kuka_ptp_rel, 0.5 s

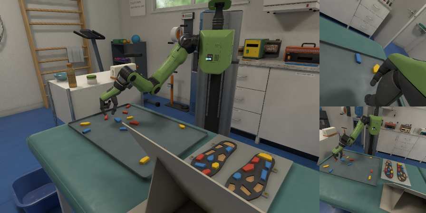R joints 27 31 95 -95 42, 562 -429 65, 0 -6 -100, 64 -76 5, 11, tips 15 28 124, 15 65 125, 7 43 74, -10 40 66. Torso joints 532. Base. Camera 1290 191 452, -85 -39 -36, -41 91 -2

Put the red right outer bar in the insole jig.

PTP_REL {A1 0.05, A2 -0.22, A3 0.03, A4 -0.05, A5 -0.02}
GRIP(11.4)
SET_base({forward -10.1, left 0.5, turn_left -5.91})
